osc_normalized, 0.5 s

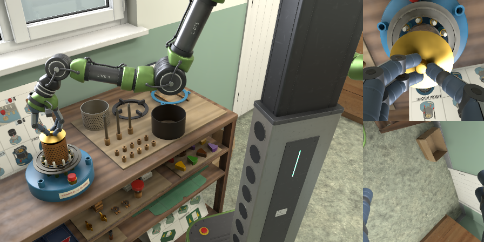R 211 -215 227, 55 3 -84, 84 5 55, 126, tips 0 -75 146, 12 74 147, -12 74 147. L 178 745 225, -1 -2 -100, -13 99 -2, 2, tips 0 11 145, 12 -11 147, -12 -6 146. Base. Camera -818 644 909, 77 -29 -57, -33 -94 3

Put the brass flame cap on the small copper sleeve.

[0.000, 0.000, 0.000, 0.000, 0.000, 0.000, -1.00, 0.000, 0.000, 0.000, 0.000, 0.000, 0.000, 0.000, 0.000, 0.000, -0.006, 0.003, -0.056, 0.000, 0.000, 0.000, 1.00, 0.000, 0.000, 0.000, 0.000, 0.000, 0.000, 0.000, 0.000, 0.000, 0.000, 0.000, 0.000]
